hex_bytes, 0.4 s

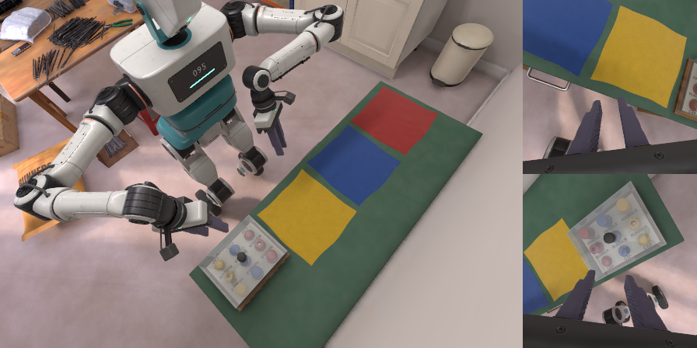R -195 695 190, 27 96 6, -96 28 -8, 50. L -9 769 484, 22 93 -29, -27 -23 -94, 28. Base. Camera 1702, -9 89 45, 100 10 0

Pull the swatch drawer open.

7BA610938777814A9E9BF8575AF8E482F8294B8C84800800800
